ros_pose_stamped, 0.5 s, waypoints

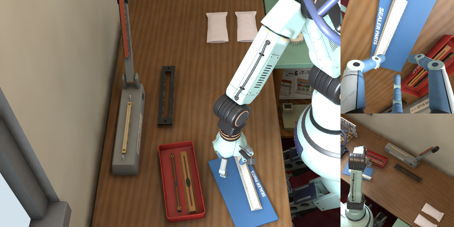R 274 216 86, 1 0 -100, 98 20 1, 58, tips 0 -39 147, 31 18 146, -31 18 146. Base. Camera 287 1017 1317, 12 -62 -77, -99 -9 -8
pose: {position: {x: 0.2741, y: 0.2157, z: 0.0862}, orientation: {x: 0.631, y: 0.776, z: 0.003, w: 0.003}}
gripper: {position: 0.0580}
thumb: {thumb_x: 0.0000, thumb_y: -0.0388, thumb_z: 0.1466}
index: {index_x: 0.0313, index_y: 0.0178, index_z: 0.1462}
middle: {middle_x: -0.0313, middle_y: 0.0181, middle_z: 0.1464}
base: {forward: 0.0000, left: 0.0000, turn_left: 0.000}

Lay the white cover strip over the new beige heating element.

pose: {position: {x: 0.1988, y: 0.2470, z: 0.0815}, orientation: {x: 0.618, y: 0.786, z: 0.002, w: -0.001}}
gripper: {position: 0.0660}
thumb: {thumb_x: 0.0000, thumb_y: -0.0408, thumb_z: 0.1471}
index: {index_x: 0.0357, index_y: 0.0203, index_z: 0.1470}
middle: {middle_x: -0.0355, middle_y: 0.0206, middle_z: 0.1472}
